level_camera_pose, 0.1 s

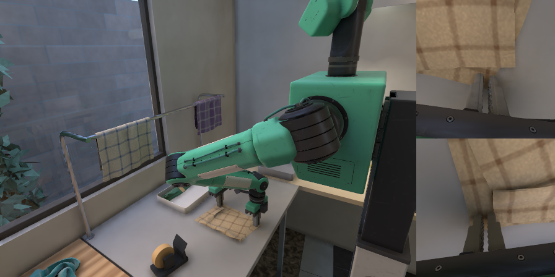R 23 716 993, 1 100 0, -67 1 -74, 7. L 179 716 842, 0 100 0, 67 0 74, 8. Base. Camera 730, -2 34 94, 100 5 0
R506679498501600500433501426007 L545679460500600500567500574008 B500500500

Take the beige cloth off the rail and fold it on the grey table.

R506680498500600500433500426004 L545680460500600499567500574005
